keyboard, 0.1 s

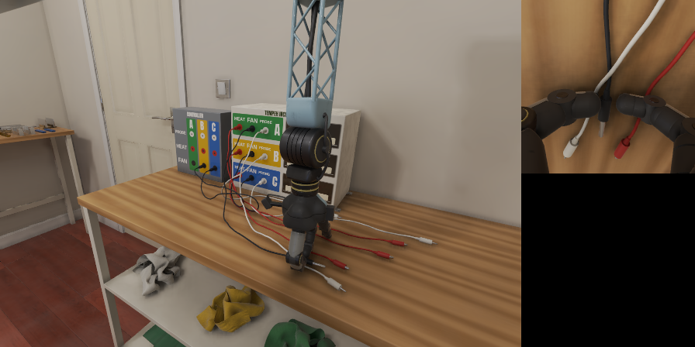R 113 398 510, 6 100 -3, 45 0 89, 15, tips 0 -19 156, 30 126 156, 0 18 160, -30 123 159. Camera 1222, 1 33 94, 100 -3 0

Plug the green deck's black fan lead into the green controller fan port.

> a1 r1 s1 z2
